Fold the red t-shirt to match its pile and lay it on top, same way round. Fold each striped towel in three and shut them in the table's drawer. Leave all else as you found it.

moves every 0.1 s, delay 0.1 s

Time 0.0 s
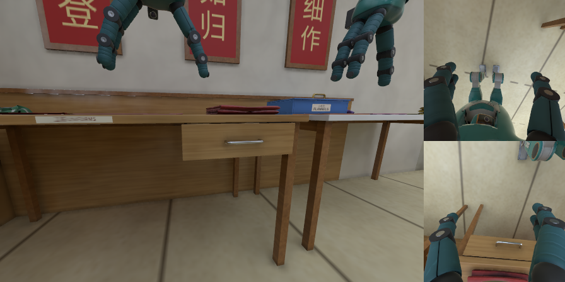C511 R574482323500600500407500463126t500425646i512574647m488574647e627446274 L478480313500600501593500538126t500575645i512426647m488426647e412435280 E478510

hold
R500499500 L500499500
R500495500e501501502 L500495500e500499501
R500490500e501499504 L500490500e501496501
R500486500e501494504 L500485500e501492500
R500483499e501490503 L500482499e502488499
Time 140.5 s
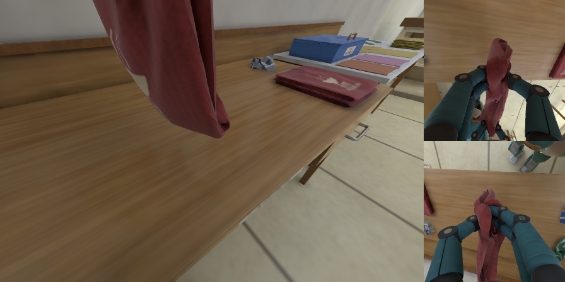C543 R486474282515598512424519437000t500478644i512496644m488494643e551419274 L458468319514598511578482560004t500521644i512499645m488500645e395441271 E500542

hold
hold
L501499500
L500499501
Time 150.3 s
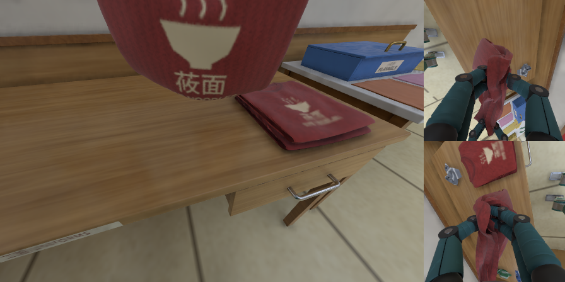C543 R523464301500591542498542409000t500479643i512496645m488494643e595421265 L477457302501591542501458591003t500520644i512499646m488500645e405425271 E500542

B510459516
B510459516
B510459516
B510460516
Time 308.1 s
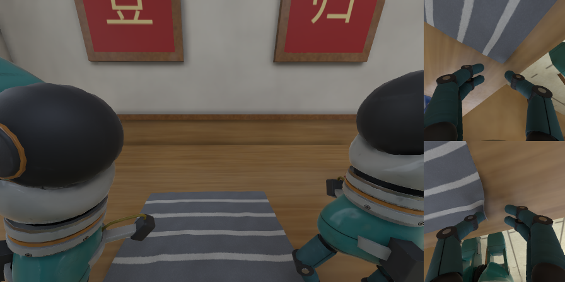C519 R543563279500600500597500474035t500473646i512526646m488525647e612483263 L454563275469595500548515414036t500527645i512474647m488475647e403478278 E500518

R500485500500497500500 L497485501501492493500
R498484501500497500500 L497484503501491492500
R496484501500497500500 L497484504501491492500
R494484502500496500500 L498483506502491492500
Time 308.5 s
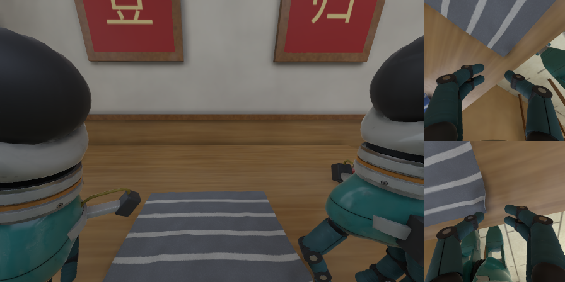C519 R543556279499600500597501477035t500473646i512526646m488525647e613479263 L452556275478597499557512419036t500527645i512474647m488475647e395474274 E500518

R493483502500496499500 L498483507502491492500e482485486
R491483502499497499500 L498483509501491492500
R489483503500497500500e491488508 L498483510501491492500
R488483504500497500500 L499482511501491492500
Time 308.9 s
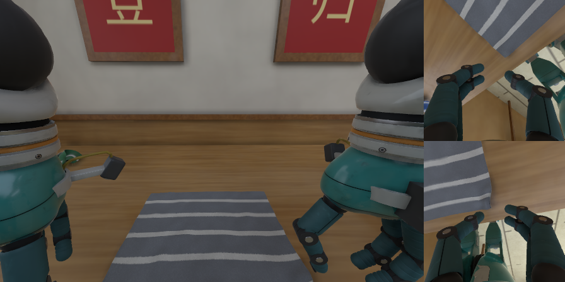C519 R539549279500600500598500482035t500473646i512526646m488525647e610475265 L452549278490599499569506428036t500527645i512474647m488475647e387468268 E500518

R487483504500497500500 L499482512501492493500
R491489503 L499489508501495496500
hold
L500500500
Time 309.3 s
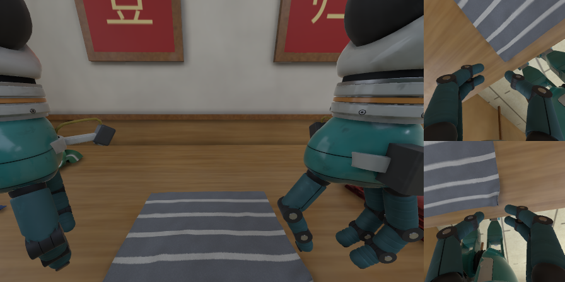C519 R534542281500600500599500486035t500473646i512526646m488525647e607471268 L452542282500600500577500436036t500527645i512474647m488475647e383464263 E500518

hold
E500502
L500500500 E500519
E500547
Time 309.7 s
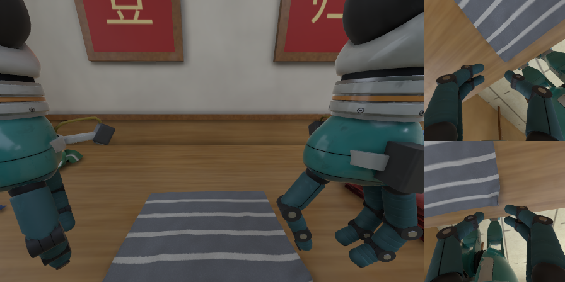C519 R534542281500600500599500486035t500473646i512526646m488525647e606471268 L452542282500600500577500436036t500527645i512474647m488475647e382464263 E500518

E500574
E500586
E500575
E500548
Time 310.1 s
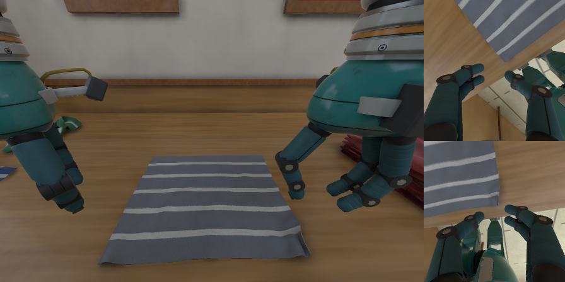C533 R534536282500600500599500486035t500473646i512526646m488525647e606465269 L452536283499600500577500436036t500527645i512474647m488475647e382458264 E500532

hold
hold
hold
hold
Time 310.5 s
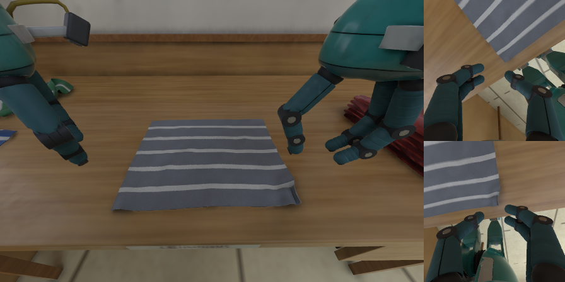C543 R534532283500600500599500486035t500473646i512526646m488525647e607461270 L452532284499600500577500436036t500527645i512474647m488475647e382455265 E500542

hold
hold
R500500509 L506500500500499499500i500501500
R501500519500499500500t500506498i500496499m500495499 L512500500500497499500t500494499i500505499m500505499
R501501526500498500500t500503500i500498500m500498500 L517500500500495500500t500497500i500503500m500502500
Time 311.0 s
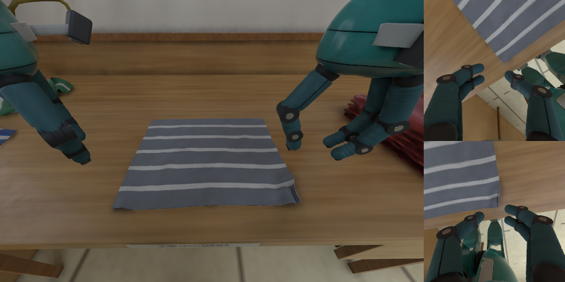C543 R535532286500600500599500486035t500473645i512526646m488525647e606461271 L453532284500600500577500437035t500527645i512474647m488475647e383455265 E500542

R501501529500497500500t500507499i500496500m500495499 L519500500500494500500t500493498i500506499m500506499
R502501533500497500500t500513496i500490498m500489497 L523501499500493500500t500501500i500500501m500499500
R502502536500497500500t500501500i500499500m500498500 L526501499500493500500i500499500m500499500
R502503538500497500500t500495501i500502501m500503501 L530501499500492500500
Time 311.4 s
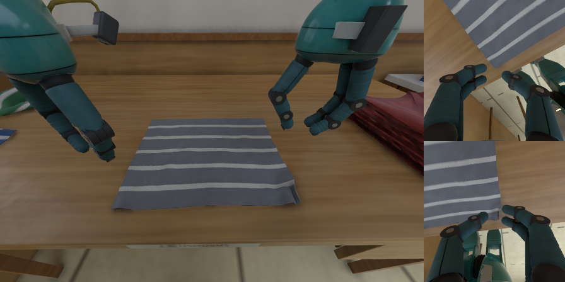C543 R536533299500600499599500490018t500484643i512519645m488518645e604462272 L462532284500600500583500444027t500522644i512478647m488478646e389456271 E500542

R501503538501496500500 L532501500500491500500t500501501i500499500e529502519
R501503537501496500500 L535501500500491500500
R501504536501496500500t500498501 L537501499500491500500
R501505532501496500500 L539502498500490500500
